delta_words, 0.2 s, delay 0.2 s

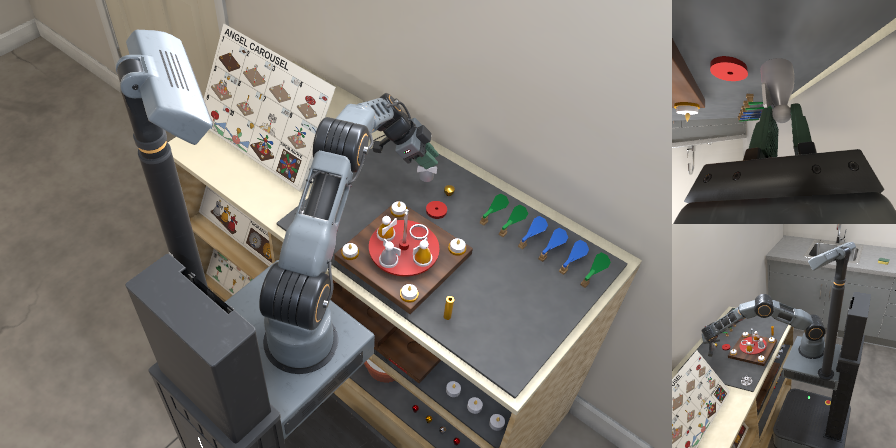R 210 1305 1335, 64 76 -9, 15 -1 99, 19. Base. Camera 1421, -2 76 65, 100 2 0

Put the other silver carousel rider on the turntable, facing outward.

R left 16 up 21 near 117 cw 22 close 5 B500500500
